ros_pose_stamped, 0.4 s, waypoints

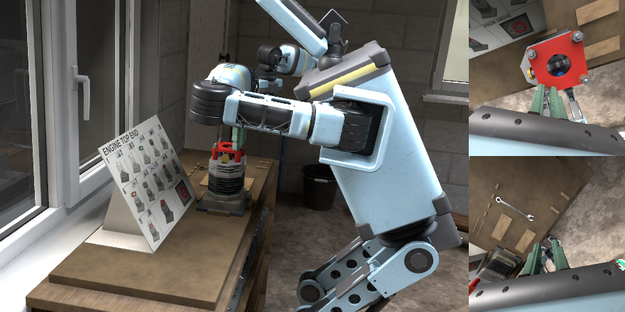R 349 -389 271, 0 -1 -100, -66 -75 1, 22. L 378 -25 232, 0 1 -100, -53 -85 -1, 12. Base. Camera 128 1473 665, 16 -94 -29, -98 -19 7
right_pose: {position: {x: 0.3491, y: -0.3894, z: 0.2714}, orientation: {x: 0.935, y: -0.356, z: 0.000, w: 0.007}}
right_gripper: {position: 0.0221}
left_pose: {position: {x: 0.3780, y: -0.0248, z: 0.2317}, orientation: {x: -0.961, y: 0.276, z: 0.000, w: 0.004}}
left_gripper: {position: 0.0119}
base: {forward: 0.0000, left: 0.0000, turn_left: 0.000}

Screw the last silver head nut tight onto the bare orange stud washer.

right_pose: {position: {x: 0.3489, y: -0.3888, z: 0.2718}, orientation: {x: 0.935, y: -0.356, z: 0.001, w: 0.007}}
left_pose: {position: {x: 0.3782, y: -0.0237, z: 0.2327}, orientation: {x: -0.744, y: 0.669, z: 0.003, w: 0.005}}
left_gripper: {position: 0.0000}
base: {forward: 0.0000, left: 0.0001, turn_left: 0.000}
